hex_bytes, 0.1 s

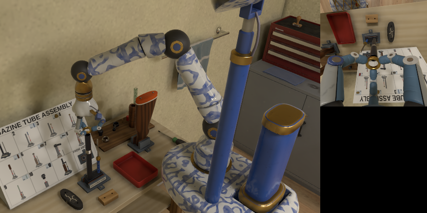R -220 819 1065, 2 100 0, -98 2 -18, 29, tips 0 -24 132, 19 10 132, -19 11 132. Base. Camera 1095, 4 54 84, 100 -7 0

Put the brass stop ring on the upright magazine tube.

80B80181C800800800E5E800800800800800800800800800800800800
